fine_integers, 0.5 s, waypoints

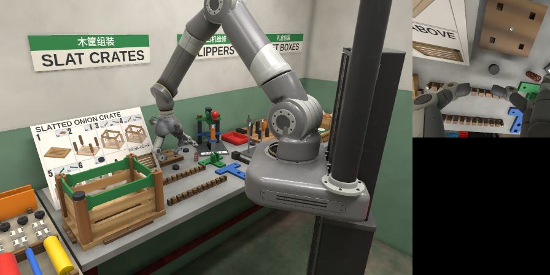R 541 -209 80, -3 -5 -100, -39 -92 6, 39, tips 0 -33 158, 30 125 157, 0 30 160, -30 125 157. Base. Camera 54 801 570, 29 -89 -34, -95 -31 0
54091,-20928,7995,30257,-6090,-303,3947,0,-3251,15810,3034,12504,15672,0,3026,16025,-3034,12484,15690,0,0,0

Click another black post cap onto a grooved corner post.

53833,-25556,3008,30026,-6788,-269,3913,0,-3239,15816,3034,12516,15680,0,3037,16015,-3034,12426,15646,-2,-1,3
